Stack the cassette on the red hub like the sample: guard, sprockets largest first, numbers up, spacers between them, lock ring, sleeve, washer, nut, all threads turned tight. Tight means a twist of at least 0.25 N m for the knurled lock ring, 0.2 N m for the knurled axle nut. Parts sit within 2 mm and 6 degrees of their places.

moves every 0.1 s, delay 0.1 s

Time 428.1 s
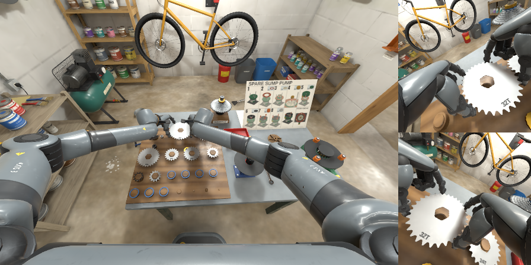C551 R488655387475597496492502600055t515498623i528594625m506544574r487540566e566592298 L461657386526597497492499400054t514501623i528405625m506456572r487459564e400574293 E500550

R529478479502500501500 L534478479502500499500
R532479477502500501500t504504501m500500499 L538479477502501499500
R533479477 L538479477502501500500
R532479477501500500500e541491483 L538479477502500500500e503500501
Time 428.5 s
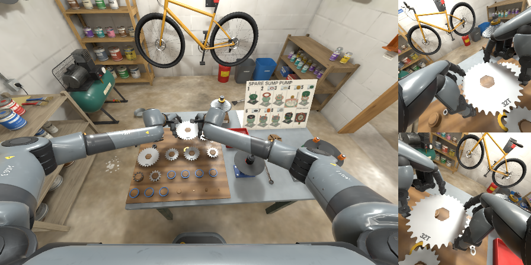C551 R501646378475597499492499600055t514497623i528594625m506544571r487540563e584591291 L474648377526597500492502400054t514501623i528406625m506456572r487459564e398575291 E500550

R532479477502500500500e540488481 L538479476502500499500e504500503
R532479477 L538479476502500499500e506502504
R532480477501499500500 L538479477502500499500e509504506
R532480477502500500500 L538479477502501499500e511504507
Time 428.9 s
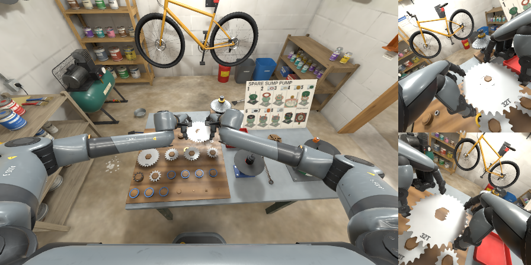C551 R517638368475597502492496600055t514497623i528594625m506544571r487540563e601586282 L489639367526597504493506400054t514501623i528406625m506456572r487459564e400576292 E500550

R532479477502500501500 L538479477502501500500e513503509
R532480477 L538480476502500500500e516504510
R533482476501500500500 L539482475502500499500e519506510
R534484476502500500500 L540485475502500499500e522507511
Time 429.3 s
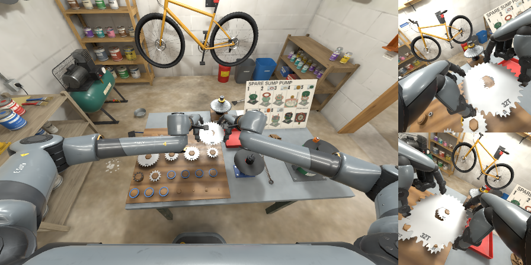C551 R531630359475597505492493599055t514497623i528594625m506544571r487540563e615577270 L504631358526596507493509401054t514501623i528406625m506456572r487459564e406578296 E500550

R534487475 L540487475e525507512
R535490475501500500500 L540489474501500500500e528508511
R536492475501500501500 L541492474502500500500e531509510
R537495475501500501500 L541496474e534510509
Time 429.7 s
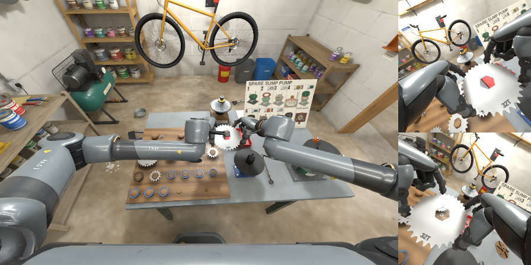C551 R547625348475597508492490599055t514497623i528594625m506544571r487540563e624562254 L520626347526596509493511401054t513502623i528406625m506456572r487459564e418582300 E500550

R537497475502500500500 L541498474e535509508
R535498475 L539499475501500499500e535508506
R533499477501500500500 L537500476502500500500
R525502481 L530502481
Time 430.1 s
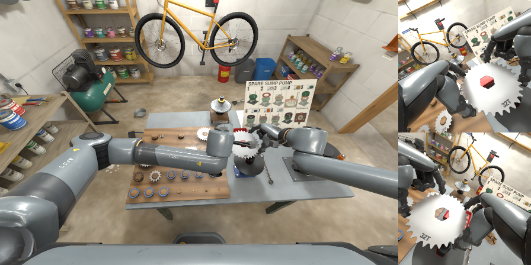C551 R564624338476596510492488599055t514497623i528594625m506544571r487540563e626543242 L536626337526596511493513401054t513501623i528406625m506456572r487459564e432585303 E500550

R517506486 L521506486501501499500
R508511491 L513511491
R502515495 L506515496
R499516498 L503516498500500500500
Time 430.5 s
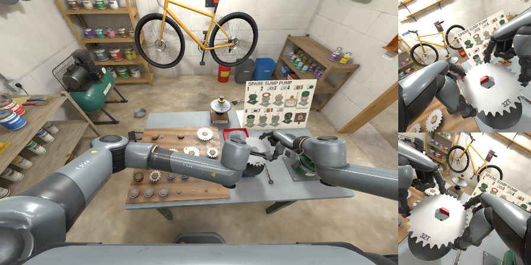C551 R571628333476596510492488599055t514497623i528594625m506544571r487540563e626541239 L544629332526596512492514401054t513502623i528406625m506456572r487459564e438588302 E500550

R498516499 L502516499e503503499
R497516499 L502516499
R497514499 L502515499
R497509499500499500500 L502509499
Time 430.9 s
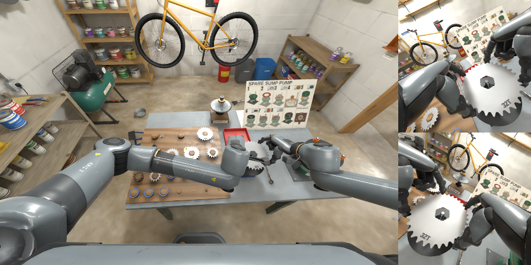C551 R571635333475596510492488599055t514497623i528594625m506544571r487540563e627549239 L544636332526596512492514401054t513502623i528406625m506456572r487459564e438590301 E500550

hold
hold
hold
R496502498502499500500 L501503498502499499500
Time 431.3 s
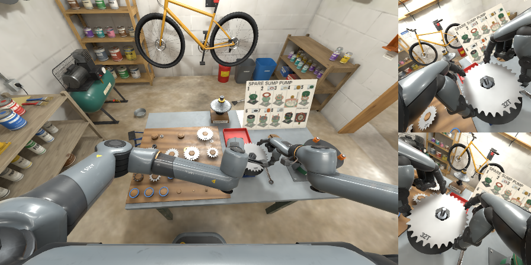C551 R571637333476596510492488599055t514497623i528594625m506544571r487540563e627550239 L544638332526596512492514401054t513502623i528406625m506456572r487459564e439590301 E500550

R496505497504499499500 L500507496503499498500
R497506497 L501507497
R497504498 L501504498m500500499r500500499
R497503500 L502503499
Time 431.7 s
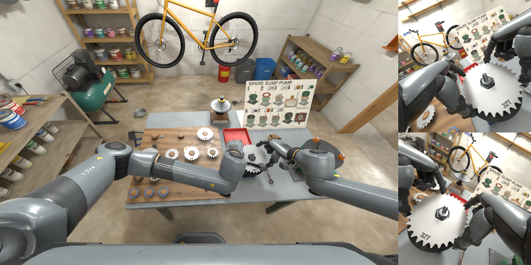C550 R571639332477596513491485598055t514497623i528594625m506544571r487540563e627554236 L544641331528595514493517402054t513502623i528406625m506456572r487459564e438592300 E500550

R497502501 L502502501
R497500502 L501501502
R497499502 L501500502
R497499502 L502499502
